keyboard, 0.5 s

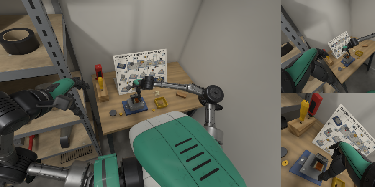R 47 702 576, 0 100 0, -35 0 94, 71, tips 16 -12 123, 15 106 124, 6 44 79, -10 40 68, -22 38 64. L -153 392 271, 33 92 21, 5 21 -98, 90, tips 15 6 125, 21 -99 125, 4 -100 125, -12 -100 122, -28 -99 105. Base. Camera 850, 8 77 63, 99 -11 0

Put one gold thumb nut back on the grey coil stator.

R> d16 s5 x16 thumb 0 16 2 index -1 -8 2 middle 0 0 -2 ring 0 0 -1 little 1 0 -1
